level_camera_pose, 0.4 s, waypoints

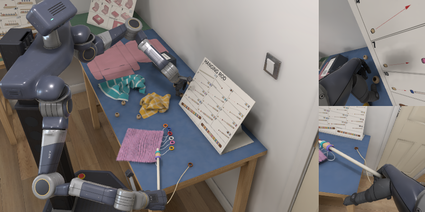R -37 1175 834, 0 91 43, 98 -7 16, 36, tips 60 -13 115, 21 42 62, 5 33 87, -10 37 59, -15 24 69. L 98 1145 1528, 0 100 0, -48 0 -88, 20, tips 16 -22 106, 17 -71 107, 6 -44 74, -10 -41 65, -21 -39 60. Base. Camera 1953, -1 63 78, 100 2 0
R491794458500591543598493516036t500500500i500500500m500500500r500500500l500500500 L524786632500600500452500412020t500500500i500500500m500500500r500500500l500500500 B500500500

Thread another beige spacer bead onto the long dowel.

R491794458500590543598493516036t500500501m500500501r499503498l502500499 L525790632500600499452500412020t500500501m500500499
